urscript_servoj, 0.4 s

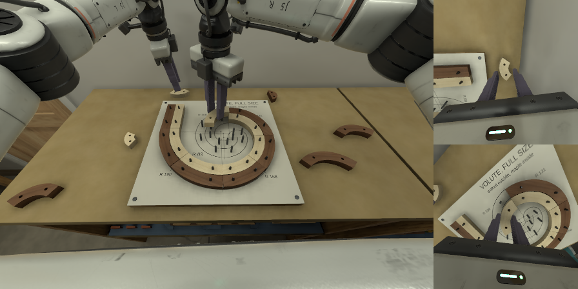R joints 104 10 -92 75 -77 94 -68, 495 -11 70, 0 1 -100, -73 -69 -1, 29. L joints 101 4 -104 24 -72 85 -63, 683 136 58, 15 -8 -98, 98 13 14, 41. Torso joints 286. Base. Head -2 53. Camera 144 -3 367, 60 -2 -80, -4 -100 0
servoj([1.8095, 0.1747, -1.6008, 1.3027, -1.3454, 1.6377, -1.1932]) # right
rq_move(196) # right
servoj([1.7570, 0.0632, -1.8075, 0.4232, -1.2642, 1.4757, -1.0945]) # left
rq_move(174) # left
set_torso([0.286])
set_base([0.000, 0.000, 0.0000])
set_head([-0.0352, 0.9243])

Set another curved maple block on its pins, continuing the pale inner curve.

servoj([1.7804, 0.1800, -1.6172, 1.3224, -1.3675, 1.6070, -1.1836]) # right
rq_move(220) # right
set_base([0.000, 0.000, 0.0003])
